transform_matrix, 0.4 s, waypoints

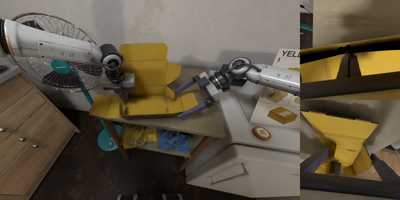R 483 -136 891, -3 72 -69, -100 -4 0, 128. L 536 121 867, 21 1 -98, 3 -100 0, 2. Base. Head -1 48. Camera 146 -2 1285, 68 -1 -74, -1 -100 0
right matrix: 0.031 -0.999 -0.029 0.483 -0.692 -0.042 0.720 -0.136 -0.721 -0.003 -0.693 0.891; gripper: 0.128
left matrix: 0.977 0.033 0.209 0.536 0.032 -0.999 0.008 0.121 0.209 -0.001 -0.978 0.867; gripper: 0.002
base: 0.000 0.000 0.000
head: -0.012 0.831

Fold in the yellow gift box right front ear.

right matrix: 0.021 -1.000 -0.020 0.496 -0.637 -0.029 0.770 -0.117 -0.770 -0.004 -0.638 0.897; gripper: 0.097
left matrix: 0.981 0.047 0.188 0.533 0.046 -0.999 0.007 0.124 0.188 0.002 -0.982 0.851; gripper: 0.000
